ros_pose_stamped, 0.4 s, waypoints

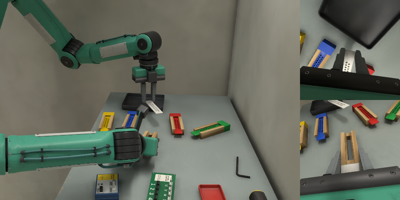R 609 -65 839, 17 87 -46, 98 -19 1, 39. L 601 192 883, 1 0 -100, 92 39 1, 24. Camera 667 -887 1304, -5 93 -37, 100 6 2
right_pose: {position: {x: 0.6093, y: -0.0652, z: 0.8392}, orientation: {x: -0.657, y: -0.545, z: -0.403, w: 0.329}}
right_gripper: {position: 0.0393}
left_pose: {position: {x: 0.6012, y: 0.1918, z: 0.8835}, orientation: {x: 0.552, y: 0.834, z: 0.003, w: 0.004}}
left_gripper: {position: 0.0238}

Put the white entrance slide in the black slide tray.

right_pose: {position: {x: 0.6093, y: -0.0649, z: 0.8385}, orientation: {x: -0.658, y: -0.545, z: -0.402, w: 0.328}}
right_gripper: {position: 0.0295}
left_pose: {position: {x: 0.5545, y: 0.2521, z: 0.8821}, orientation: {x: 0.272, y: 0.962, z: 0.003, w: 0.000}}
left_gripper: {position: 0.0000}
